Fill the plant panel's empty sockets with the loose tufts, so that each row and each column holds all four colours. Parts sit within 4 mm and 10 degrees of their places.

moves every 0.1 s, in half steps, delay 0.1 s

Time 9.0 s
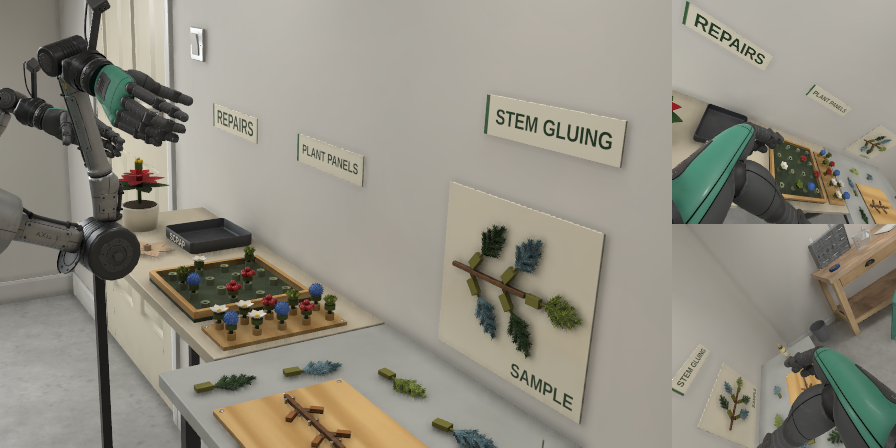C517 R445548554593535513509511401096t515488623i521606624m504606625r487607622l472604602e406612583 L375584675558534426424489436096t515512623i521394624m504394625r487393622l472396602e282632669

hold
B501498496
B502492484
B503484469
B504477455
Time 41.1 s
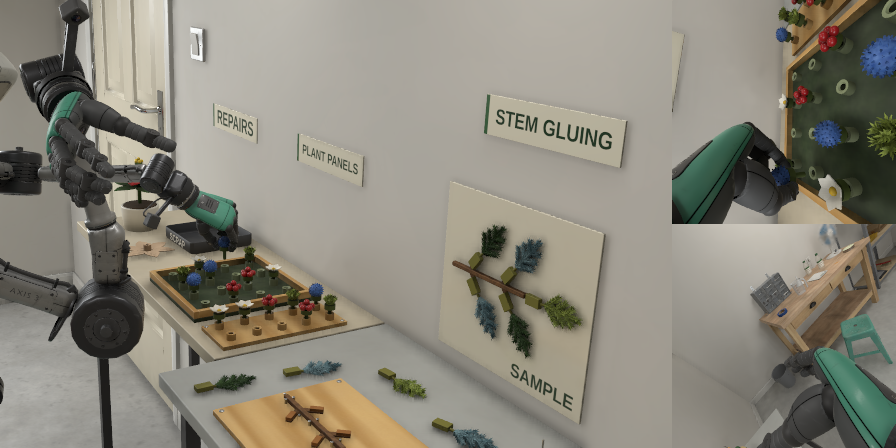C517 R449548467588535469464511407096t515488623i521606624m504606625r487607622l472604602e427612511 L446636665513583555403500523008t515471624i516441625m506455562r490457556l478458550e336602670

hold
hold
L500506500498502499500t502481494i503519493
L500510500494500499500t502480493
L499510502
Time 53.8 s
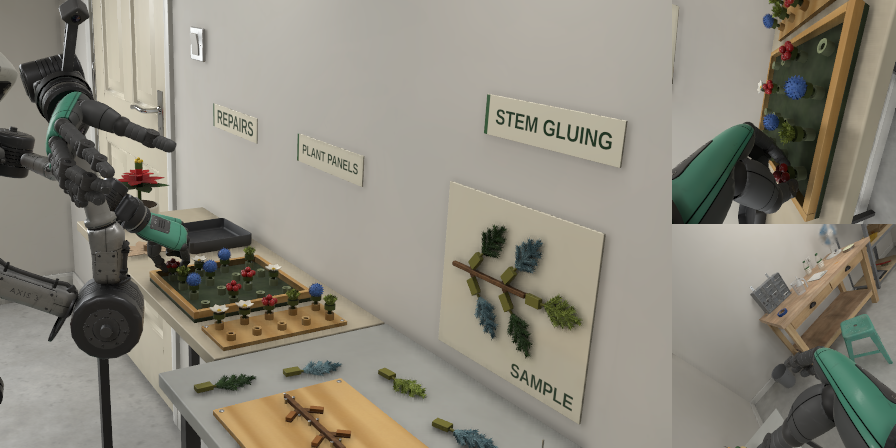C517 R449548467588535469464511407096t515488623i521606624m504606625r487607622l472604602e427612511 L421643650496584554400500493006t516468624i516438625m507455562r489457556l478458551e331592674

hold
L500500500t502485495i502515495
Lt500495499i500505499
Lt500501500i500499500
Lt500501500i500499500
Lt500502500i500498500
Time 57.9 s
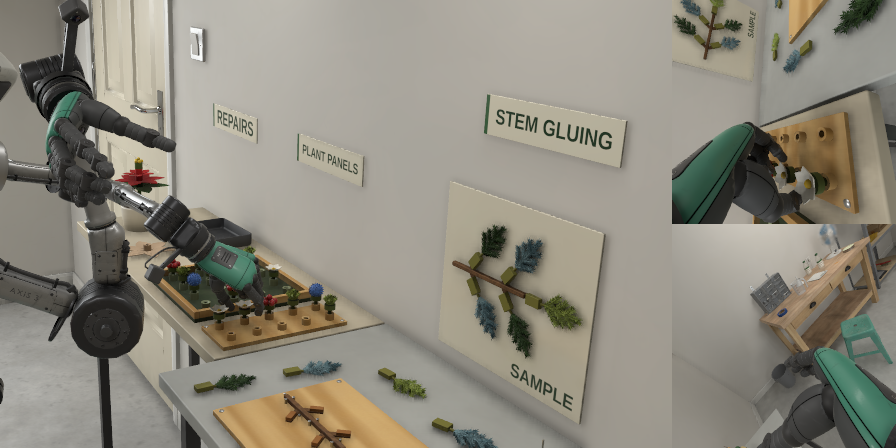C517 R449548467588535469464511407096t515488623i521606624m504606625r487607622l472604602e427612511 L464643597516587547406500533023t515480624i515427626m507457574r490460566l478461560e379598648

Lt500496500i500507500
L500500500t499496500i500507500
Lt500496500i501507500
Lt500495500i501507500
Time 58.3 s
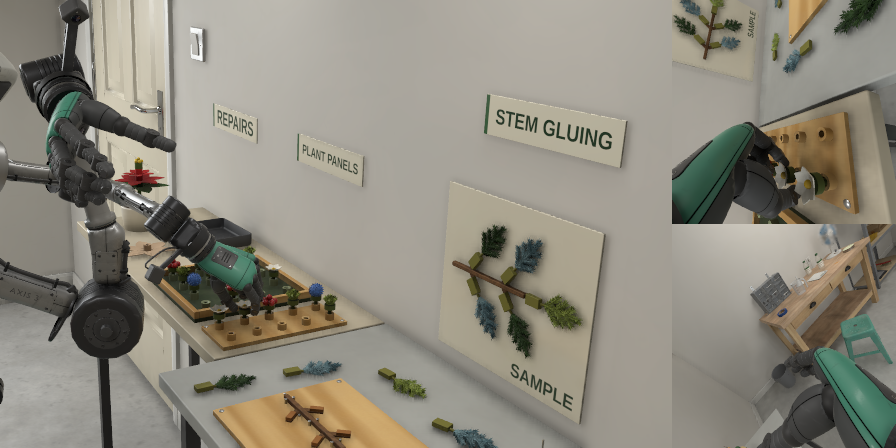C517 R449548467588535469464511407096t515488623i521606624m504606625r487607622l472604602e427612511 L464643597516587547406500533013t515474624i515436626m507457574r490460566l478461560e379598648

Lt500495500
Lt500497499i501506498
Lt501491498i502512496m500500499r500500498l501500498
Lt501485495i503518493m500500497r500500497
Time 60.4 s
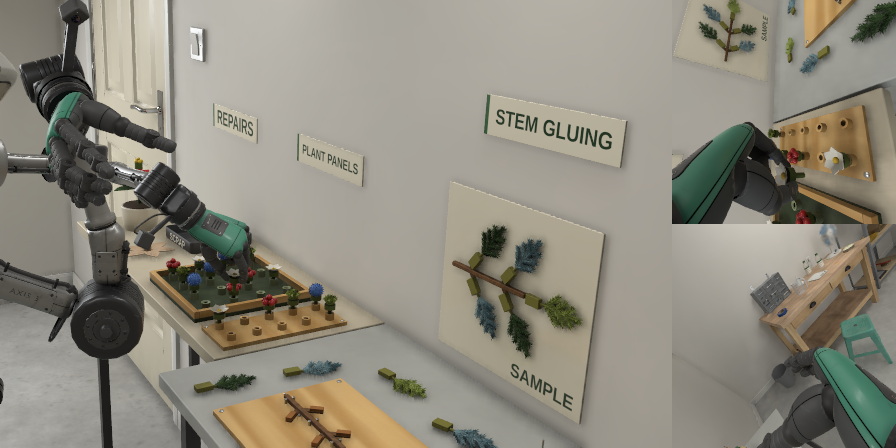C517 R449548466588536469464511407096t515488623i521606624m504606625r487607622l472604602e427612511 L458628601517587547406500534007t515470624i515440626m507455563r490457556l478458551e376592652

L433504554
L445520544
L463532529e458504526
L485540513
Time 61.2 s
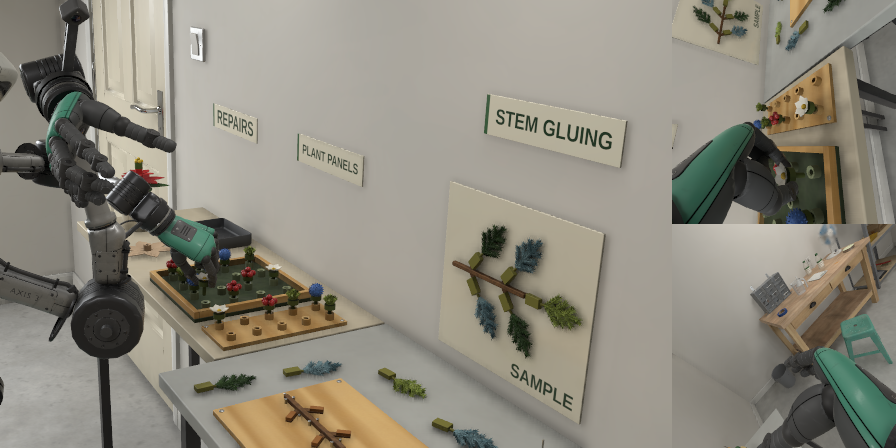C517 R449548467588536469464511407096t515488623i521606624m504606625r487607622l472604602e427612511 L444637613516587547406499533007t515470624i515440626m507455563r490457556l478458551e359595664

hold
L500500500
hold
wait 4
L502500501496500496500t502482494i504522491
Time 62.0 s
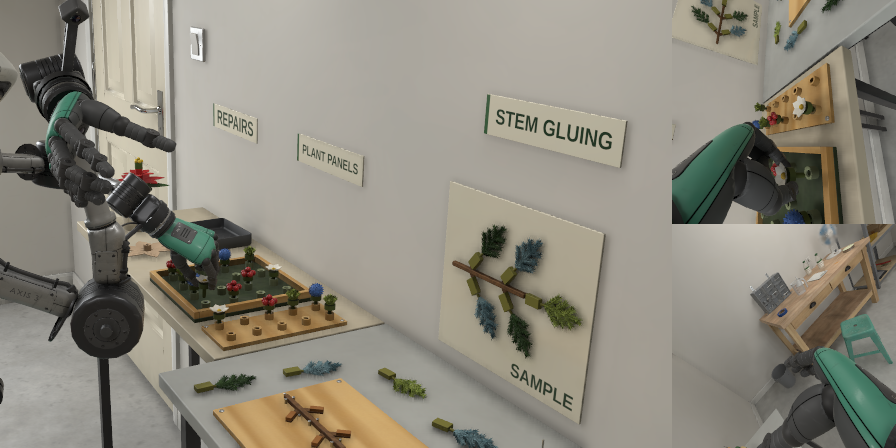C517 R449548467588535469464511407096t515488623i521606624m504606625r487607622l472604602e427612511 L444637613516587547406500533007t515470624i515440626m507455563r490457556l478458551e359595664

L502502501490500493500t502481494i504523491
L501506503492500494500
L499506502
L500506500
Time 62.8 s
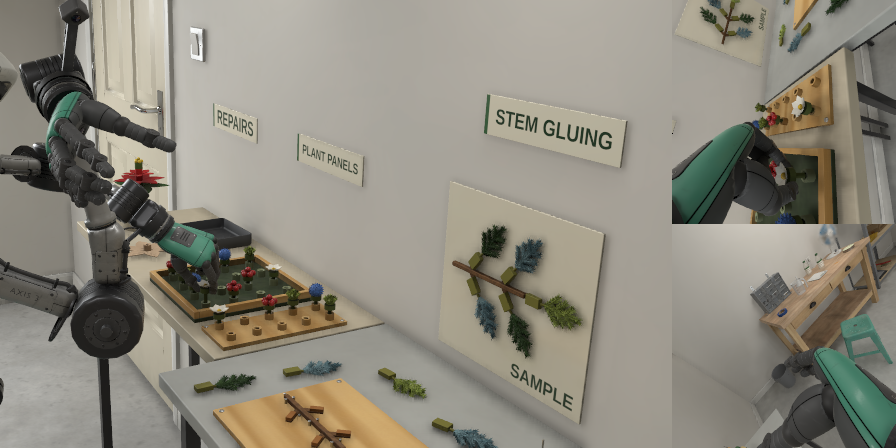C517 R449548467588535469464511407096t515488623i521606624m504606625r487607622l472604602e427612511 L444640613520588543406505533007t515470624i516440626m507455563r490457556l478458551e357597665

L498512499499500497500
L498514499
L498516499499500497500
L498518499t505481494
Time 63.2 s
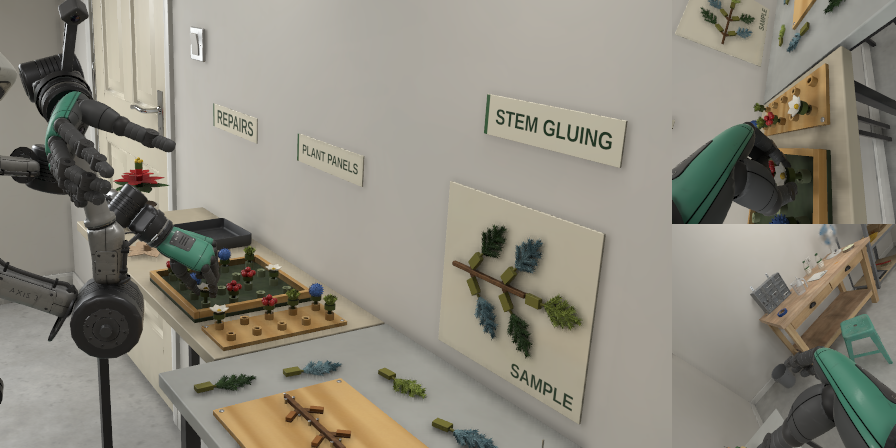C517 R448548466588535469464511407096t515488623i521606624m504606625r487607622l472604602e427612511 L444642613521588543406507533007t513470624i516440626m507455563r490457556l478458551e356598665

L497520501
L499514502498500499500
hold
L500506500501500503500
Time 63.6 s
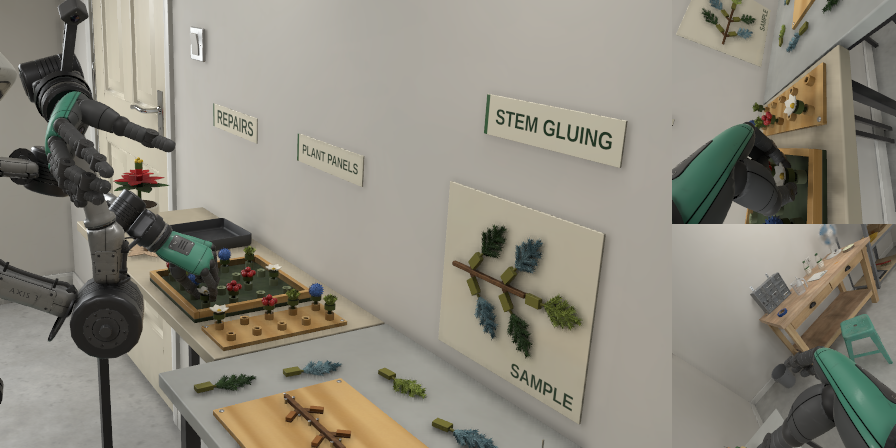C517 R448548466588535469464511407096t515488623i521606624m504606625r487607622l472604602e427612511 L444643613523588542406509533007t513470624i516440626m507455563r490457556l478458551e355599665

L500500500502500505500
L500498500502500505500
L500496500
L500496500501500503500
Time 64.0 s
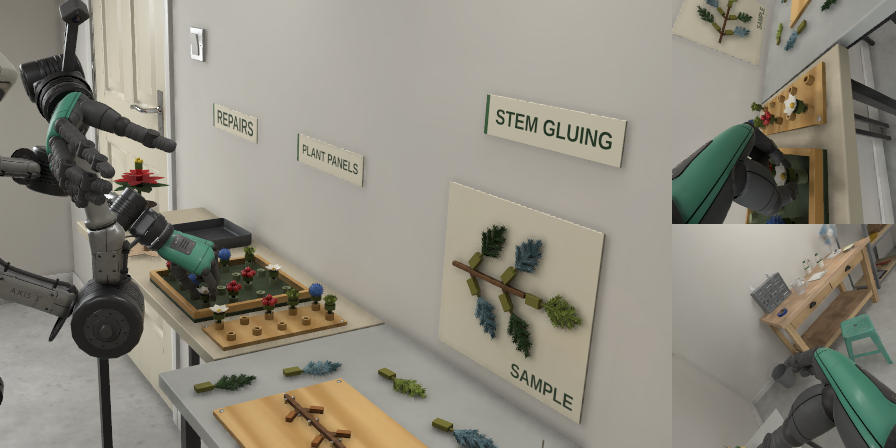C517 R449548467588536469464511407096t515488623i521606624m504606625r487607622l472604602e427612511 L444643613520588543406506533007t514470624i516441626m507455563r490457556l478458551e356599665

hold
hold
Lt503485496i502516494
L500500500t501495499i501506498
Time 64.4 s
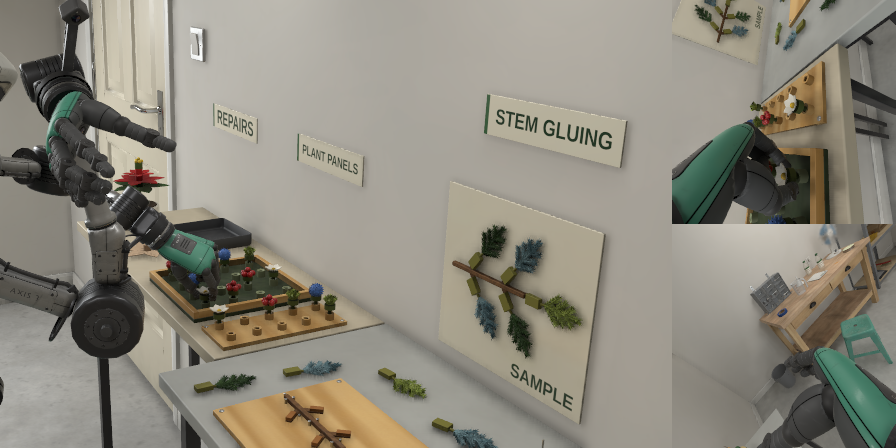C517 R449548467588535469464511407096t515488623i521606624m504606625r487607622l472604602e427612511 L444643613520588543406505533007t515471624i516441626m507455563r490457556l478458551e357598665

Lt500501500i500499500
Lt500501500i500499500
Lt500501500i500498500
L500498500t500502500i500498500
Lt500505500i499493500m500500502r500501501l500501501
L500496500t500511499i499488499m500501505r500501502l500500503
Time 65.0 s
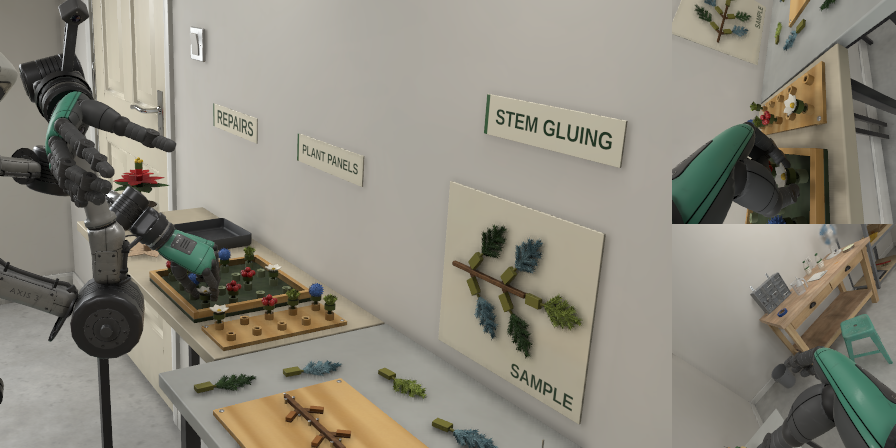C517 R449548467588535469464511407096t515488623i521606624m504606625r487607622l472604602e427612511 L444643613520588543406505533012t515473625i516438626m507455563r490457556l478458551e357598665

Lt500509500m500501504r500502506l500501504
Lt500504500m499501507r500501504l501502506
Lt500499500m499500506r500501506l501503504
Lm499500505r500501505l501501502
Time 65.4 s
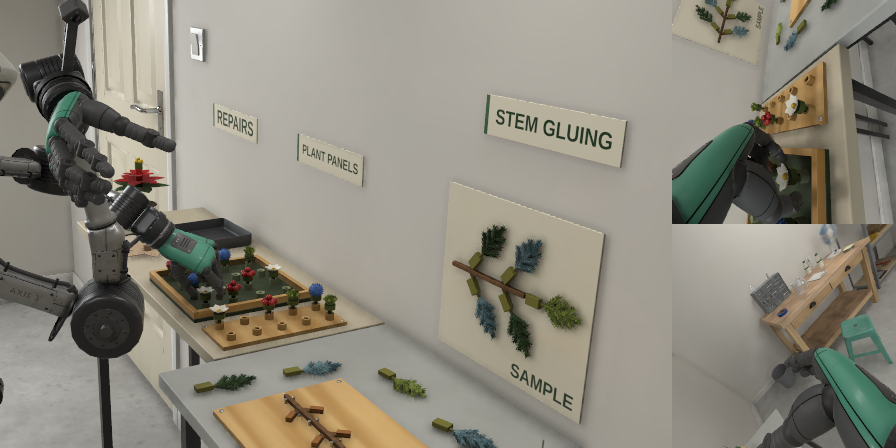C517 R449548467588535469464511407096t515488623i521606624m504606625r487607622l472604602e427612511 L444642613520588543406505533026t515483624i515427625m507457568r490459560l478459555e357598665

L497498501l501500502
L497488501m500500502
L500476500r500500501e503484504
L503458499
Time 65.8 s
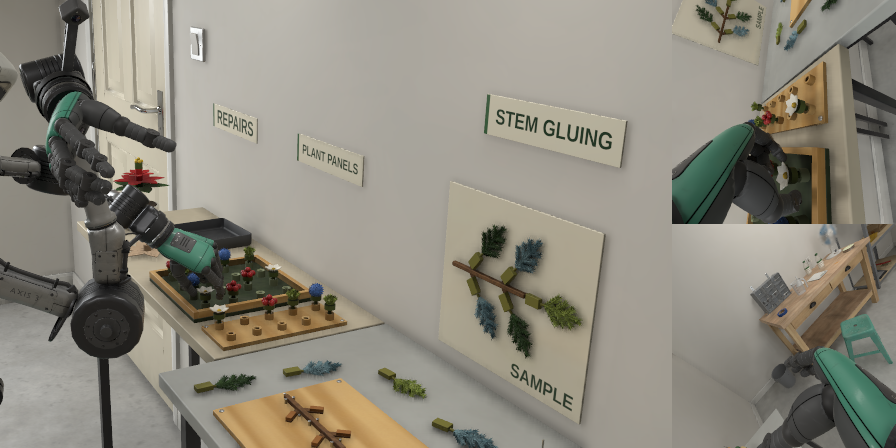C517 R449548467588535469464511407096t515488623i521606624m504606625r487607622l472604602e427612511 L444641613520588543406505533025t515481624i515426625m506457573r490460565l479461559e357598665

L508446497500498500500
L536448487504486502500
L567460478510474503500
L587478470512466504500
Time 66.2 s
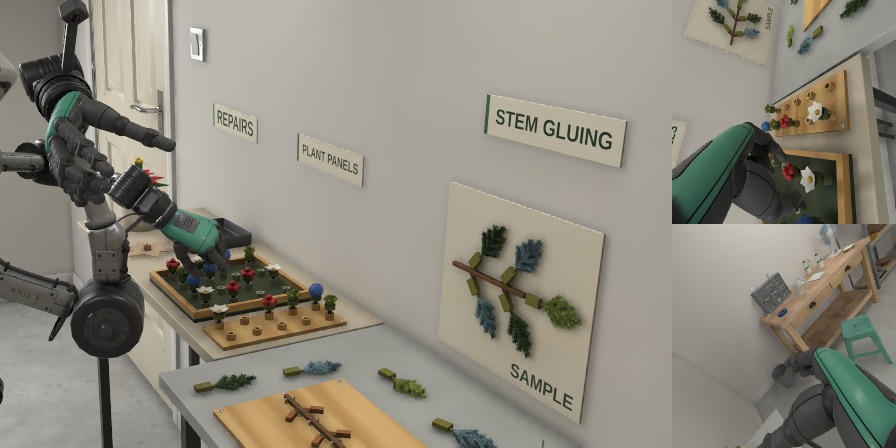C517 R448547467588535469464511407096t515488623i521606624m504606625r487607622l472604602e427612511 L447631612518588545404504529025t515481624i515426625m506457574r490460566l479460559e362594663

L594494469513464502500e601488405
L591506470513466500500e588488399
L581516471512468499500
L560534478509476500500
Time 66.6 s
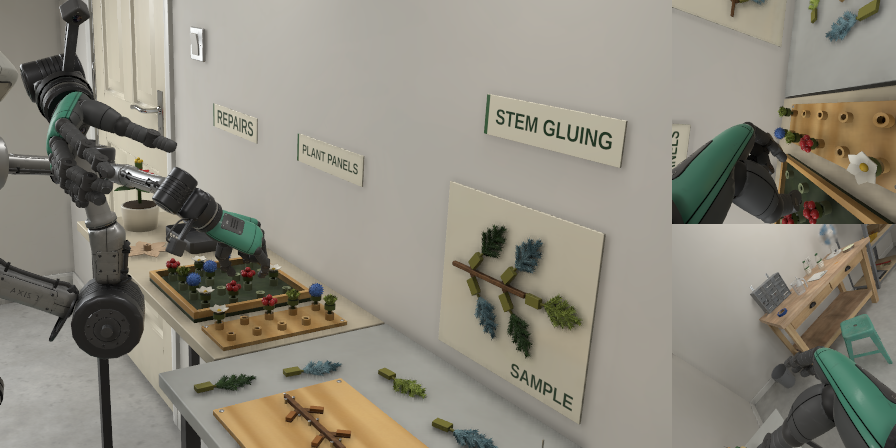C517 R449548466588536469464511408096t515488623i521606624m504606625r487607622l472604602e427612511 L466629606502584555400500504025t515481624i515426625m506457574r490460566l479460559e383592644

L538546487504486500500
L518548496
L504542500
L499532502
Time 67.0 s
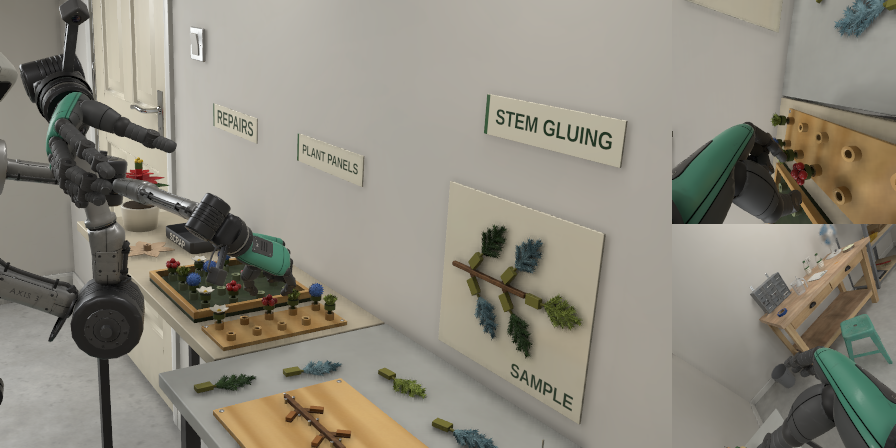C517 R449548466588536469464511407096t515488623i521606624m504606625r487607622l472604602e427612511 L475638603494582557400498492025t515481624i515426625m506457574r490460566l479460559e390595631

L498522499
L500510500
hold
hold
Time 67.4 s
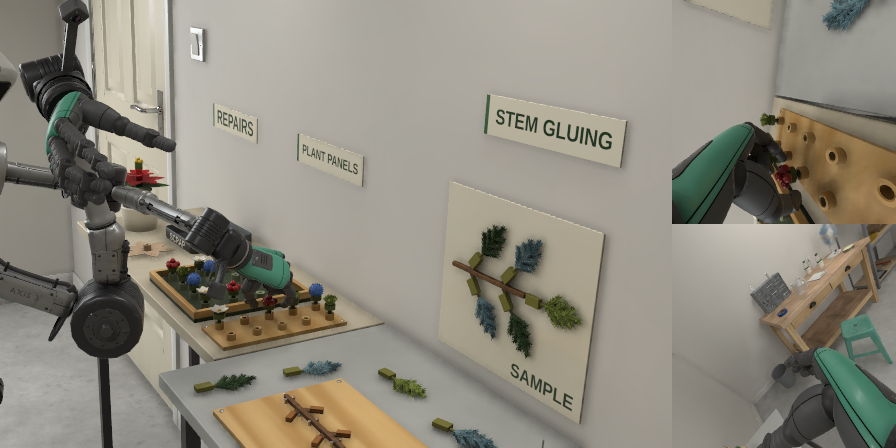C517 R449548466588535469464511407096t515488623i521606624m504606625r487607622l472604602e427612511 L475643603495582558400499492025t515481624i515426625m506457574r490460566l479460559e390597631

hold
L498502499t500496500i500505500
L498504499
Lt500496500i500505500
Lt500496500i500505500
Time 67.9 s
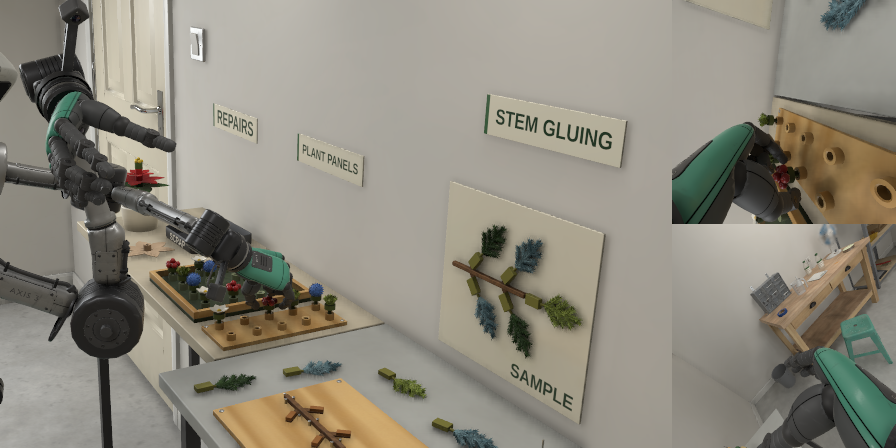C517 R449548467588535469464511407096t515488623i521606624m504606625r487607622l472604602e427612511 L475644603495582558400499492019t515478624i515429625m506457574r490460566l479460559e390597631

Li500505500
Lt500497500i500505500
Lt500497500i500505500
Lt500496500i500505500
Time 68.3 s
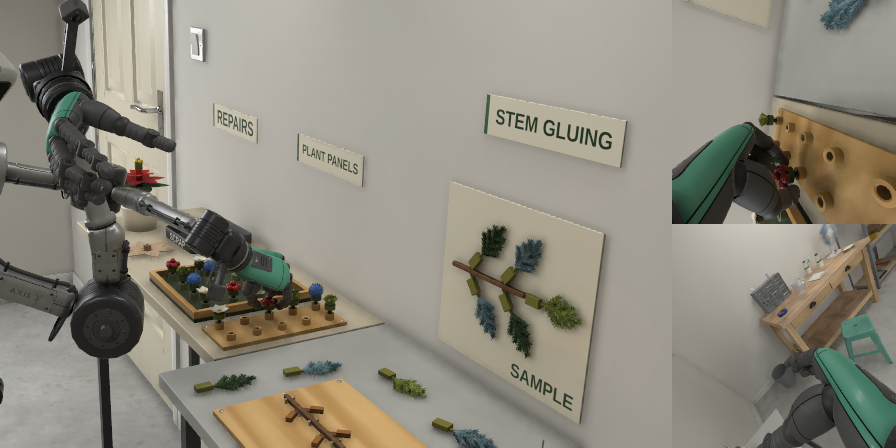C517 R449548467588535469464511407096t515488623i521606624m504606625r487607622l472604602e427612511 L475644603495582558400499492013t515474624i515435625m506457574r490460566l479460559e390597631

Lt500496500i500505500
Lt500496500i501505500
Lt500498500i500503499
Lt501492498i502509497m500500498r500500498l500500499
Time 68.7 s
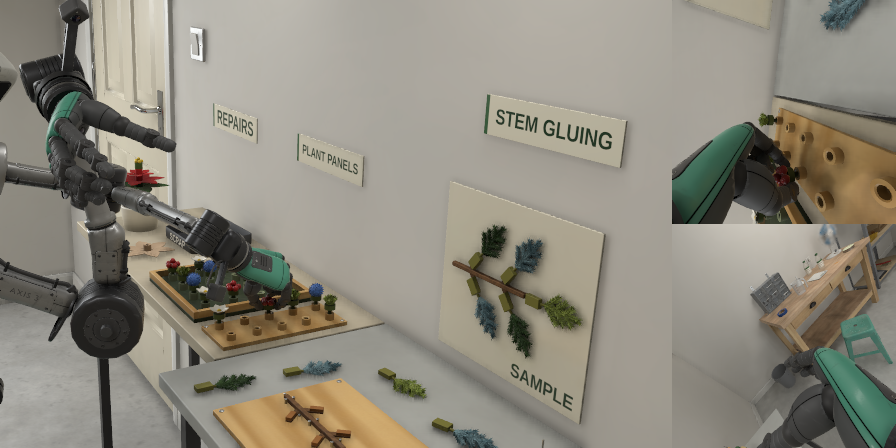C517 R449548467588535469464511407096t515488623i521606624m504606625r487607622l472604602e427612511 L475644603495582558400499492009t515471625i515438626m506457574r490460566l479460559e390597631

L498498499t501486495i502515494m500500497r500500497l500500497
L498486499t502483495i503516494m500500497
L499470502i503517494m500500497r500500497
L499448506m500500497r500500497l501499498e503472508
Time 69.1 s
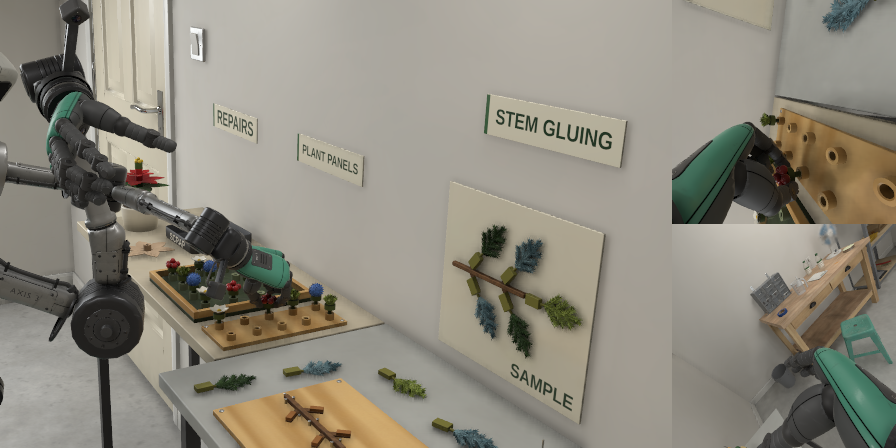C517 R449548467588536469464511407096t515488623i521606624m504606625r487607622l472604602e427612511 L475642603495582558400499492007t515470624i516440625m506457572r490460563l478460556e390597631

L496432516t501484495m500500497l501499498e498464517
L493434546t501483495m500500497r500500497l501499498
L488450579
L484474599t502483495m500500497r500499497l500500498
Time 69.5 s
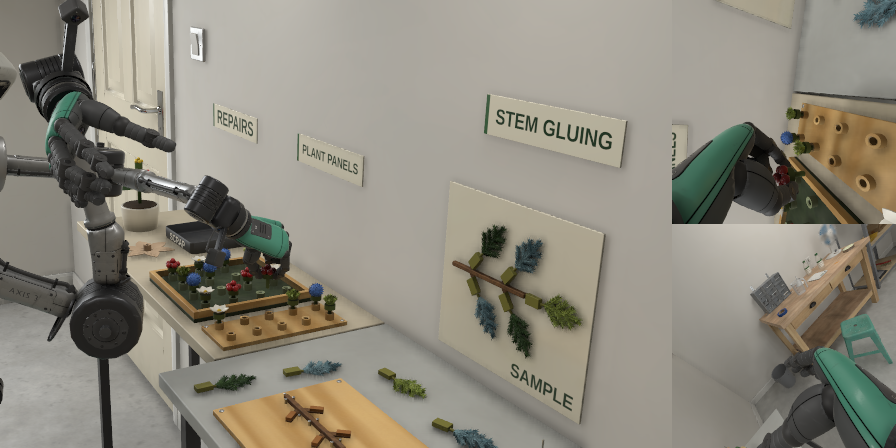C517 R449548466588535469464511407096t515488623i521606624m504606625r487607622l472604602e426612511 L474629610495582558400499492007t515470624i516440625m506456568r490460560l479459554e389591635

L485490606
L484500608502500501500m500500497r500499498l500500498e453494564
L484500608e450492560
L483504606e449498553
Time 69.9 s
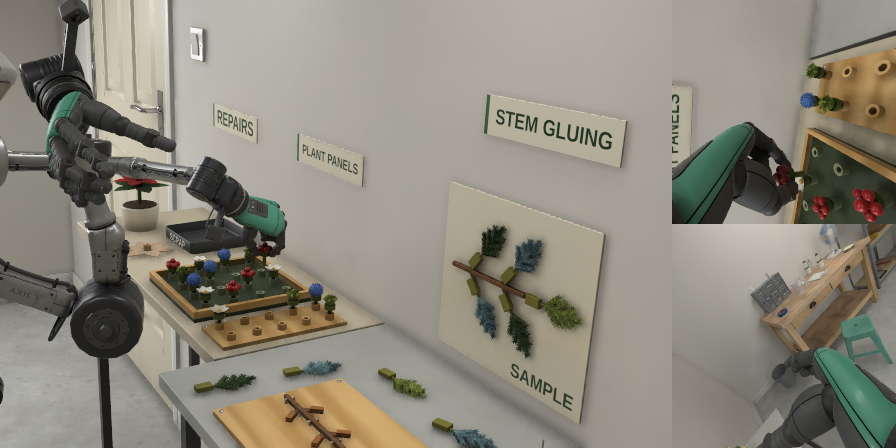C517 R449548467588535469464511407096t515488623i521606624m504606625r487607622l472604602e426612511 L470627633495581558400499492007t515470624i516440625m506456565r490459557l478459552e379590650

L485510602m500499498r500499499l500499499e449502544
L486518591
L488522577
L492532552
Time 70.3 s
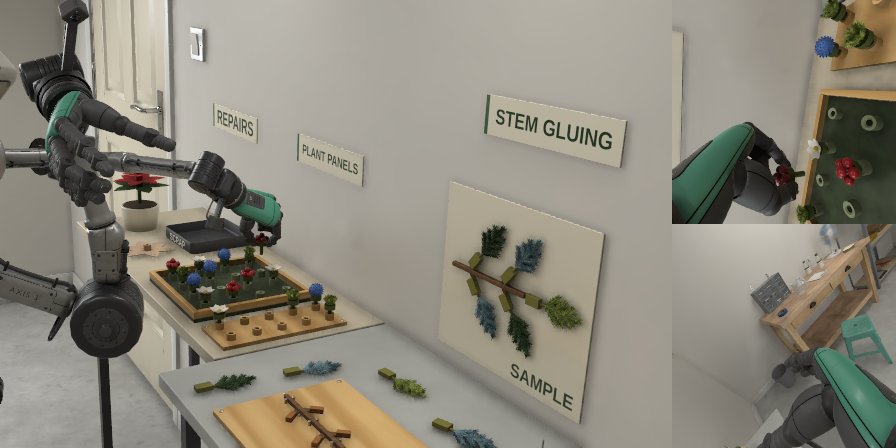C517 R449548467588535469464511407096t515488623i521606624m504606625r487607622l472604602e426612511 L466629654495581558400499492007t515470624i516440625m506455563r490458556l478458551e369590659

L495538529
L497534510
L499524502
L500510500
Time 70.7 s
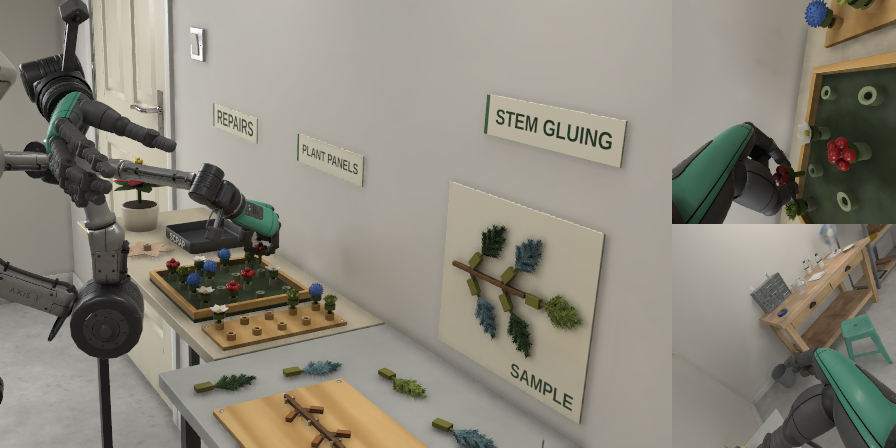C517 R449548467588535469464511407096t515488623i521606624m504606625r487607622l472604602e426612511 L465637660495581558400499492007t515470624i516440625m506455563r490458556l478458551e365593661

Lt504483495r499499499
hold
hold
L501504498499500497500t502481494i502518493
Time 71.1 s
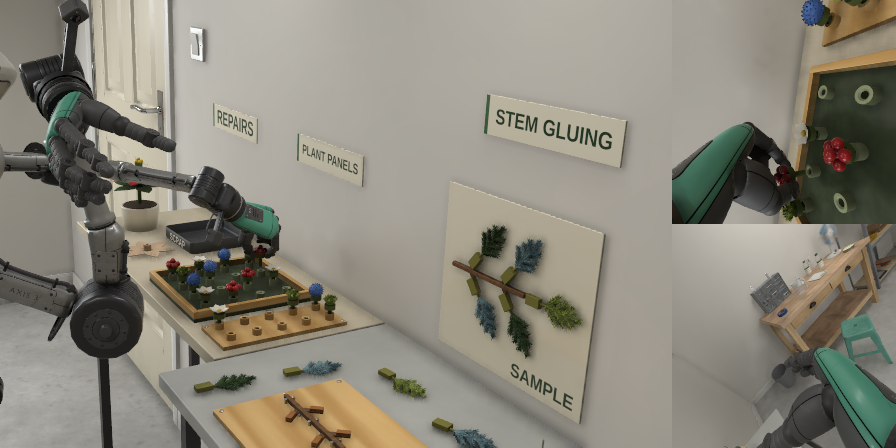C517 R449548467588535469464511407096t515488623i521606624m504606625r487607622l472604602e426612511 L465638660495581558400499492007t517470624i516440625m506455563r490457556l478458551e365593661

L501510498500500496500i502519493
L500510500500500496500
L500506500
L500506500
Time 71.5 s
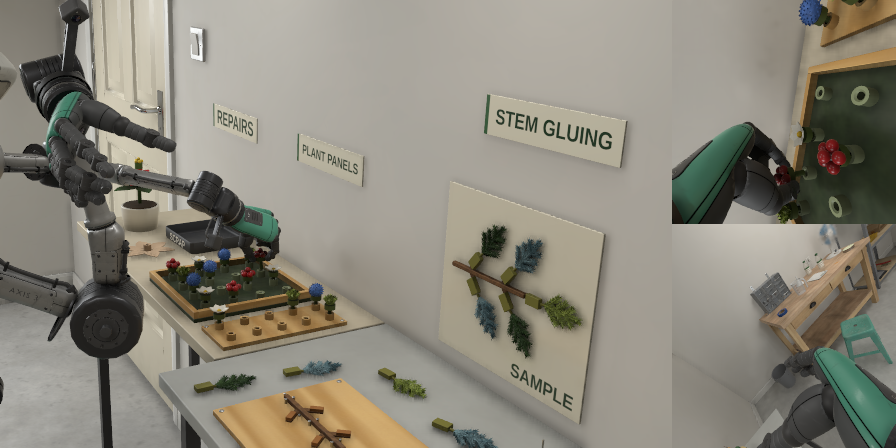C517 R449548467588535469464511407096t515488623i521606624m504606625r487607622l472604602e426612511 L466639660497581558400502492007t517470624i516440625m506455563r490457556l478458551e364594662

L500508500
L500510500
L499512497499500497500
L499516497
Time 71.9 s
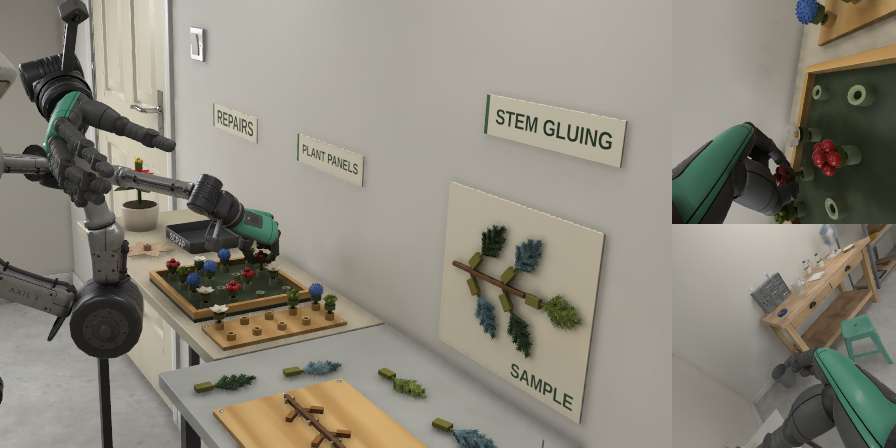C517 R448548466588535469464511407096t515488623i521606624m504606625r487607622l472604602e426612511 L466641660498581558400503492007t516470624i516440625m506455562r490457556l478458551e364595661

L500518500501500498500
L500518500501500498500
L498518499
L498514499
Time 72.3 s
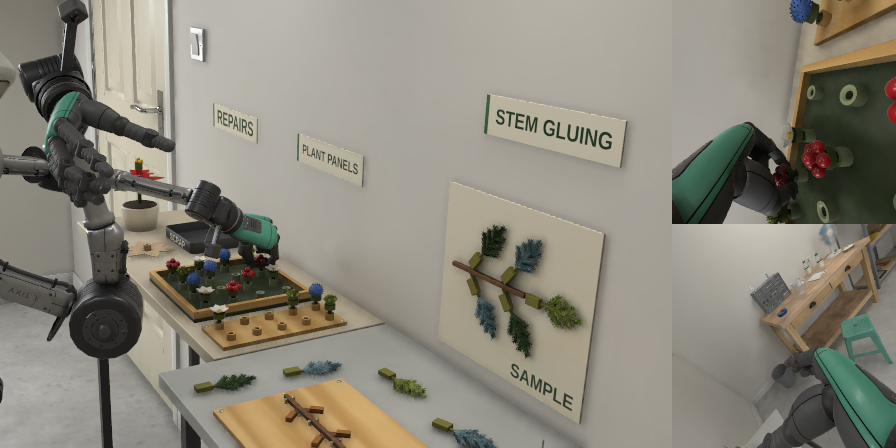C517 R448548466588535469464511407096t515488623i521606624m504606625r487607622l472604602e426612511 L466643660499581559400505492007t514470624i515440625m506455562r490457556l478458551e364596661

hold
L499506502
L499502502498500504500
L501498503499500506500e504490500
L502496501e504490500
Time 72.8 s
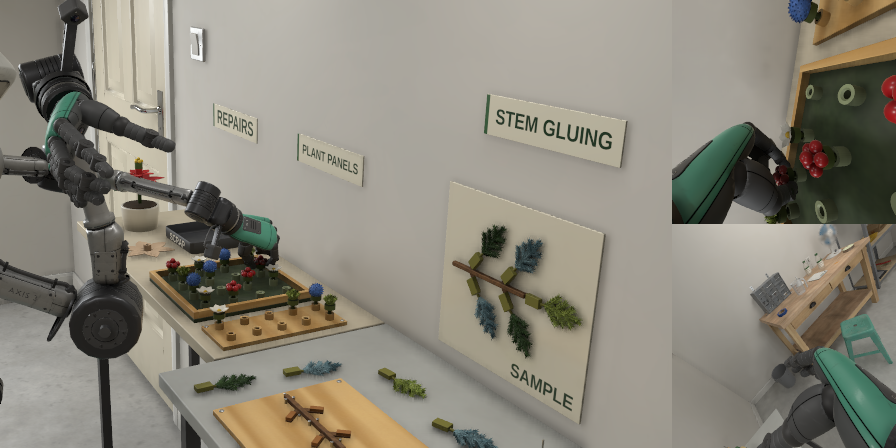C517 R448548466588535469464511407096t515488623i521606624m504606625r487607622l472604602e426612511 L466643660499581558400504492007t515470624i515440625m506455562r490457556l478458551e364596661

hold
hold
L500498500t502485496i502514495
L500500500t501495499i501505499
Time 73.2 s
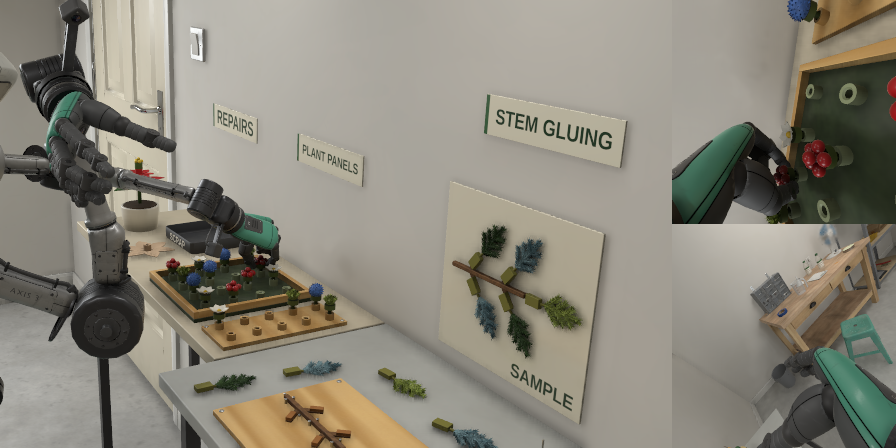C517 R449548467588535469464511407096t515488623i521606624m504606625r487607622l472604602e427612511 L466643660497581558400502492007t516470624i515440625m506455562r490457556l478458551e364595661

Lt500501500i500499500
Lt500501500i500499500
Lt500502500i500498500
Lt500502500i500498500
L498498499t500505500i499493500m500500502r500501501l500501501
L498496499t500510500i500489500r500501502
